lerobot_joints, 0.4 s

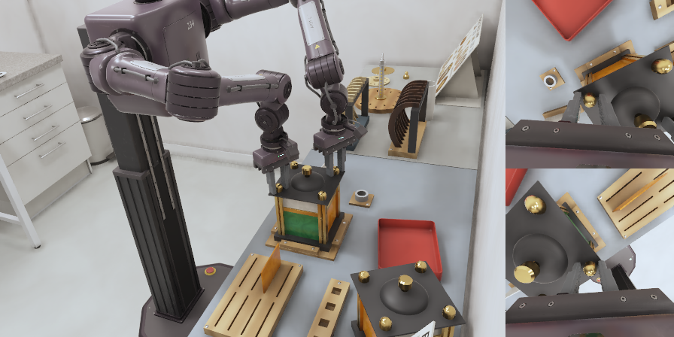R joints 92 24 -111 110 -70 -5 28, 388 -61 188, 0 0 -100, -55 -84 0, 29. L joints 104 10 -129 85 -54 16 -47, 509 58 188, 0 0 -100, -55 -84 0, 29. Torso joints 824. Base. Camera 805 -986 882, -40 75 -53, 91 40 -11
{"right_j1.pos": 92.3, "right_j2.pos": 23.8, "right_j3.pos": -110.8, "right_j4.pos": 109.8, "right_j5.pos": -70.3, "right_j6.pos": -4.7, "right_j7.pos": 28.0, "right_grip.pos": 26, "left_j1.pos": 104.1, "left_j2.pos": 9.7, "left_j3.pos": -129.3, "left_j4.pos": 85.4, "left_j5.pos": -54.2, "left_j6.pos": 16.2, "left_j7.pos": -47.2, "left_grip.pos": 26, "t1.pos": 824.2, "forward.pos": 0.0, "left.pos": 0.0, "turn_left.pos": 0.0}

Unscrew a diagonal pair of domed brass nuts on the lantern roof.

{"right_j1.pos": 90.9, "right_j2.pos": 24.1, "right_j3.pos": -109.2, "right_j4.pos": 109.6, "right_j5.pos": -71.6, "right_j6.pos": -5.8, "right_j7.pos": 82.1, "right_grip.pos": 26, "left_j1.pos": 104.8, "left_j2.pos": 9.3, "left_j3.pos": -130.5, "left_j4.pos": 85.7, "left_j5.pos": -52.9, "left_j6.pos": 16.9, "left_j7.pos": -101.1, "left_grip.pos": 26, "t1.pos": 824.3, "forward.pos": 0.0, "left.pos": 0.0, "turn_left.pos": 0.0}
